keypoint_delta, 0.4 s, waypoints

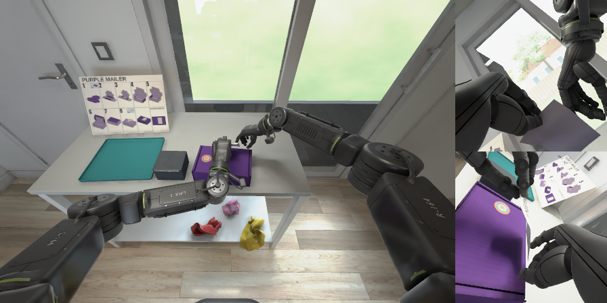R 78 489 520, -8 100 4, -87 -9 48, 20, tips 13 32 105, 17 81 106, 4 47 106, -11 50 103, -23 51 91. L 1 436 473, 9 47 88, -5 88 -46, 0, tips 13 -33 104, 17 -43 105, 3 -42 106, -11 -38 102, -23 -40 92. Base. Head 0 45. Camera 1417, 0 71 70, 100 0 0

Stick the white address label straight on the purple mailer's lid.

R500500500496499502504500498t500500500i500492500m500500500r500497500l499498500 L500500500t501492497i500505498m500503498r500500500l500500500 B500500500 E500500
